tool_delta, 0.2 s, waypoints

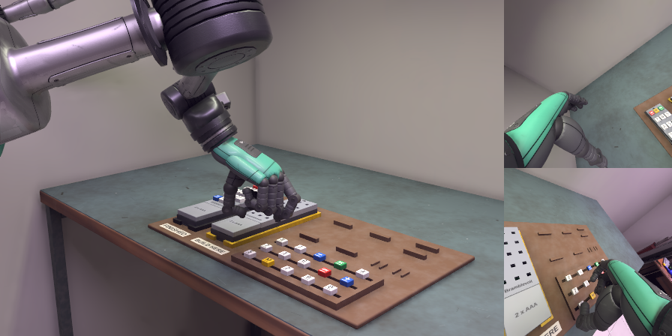R 8 309 821, -1 100 1, 96 1 -27, 26, tips 16 19 107, 16 77 108, 6 44 74, -10 40 66, -21 39 60. L -108 98 1190, 0 100 0, -71 0 -70, 96, tips 15 12 123, 21 -106 124, 4 -106 125, -13 -107 122, -28 -104 102. Base. Camera 378, 0 26 96, 100 1 0

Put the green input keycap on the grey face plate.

R493536499499500468493t500503499i501493499m500500500r500500499l500500500 L500500500 B500500500
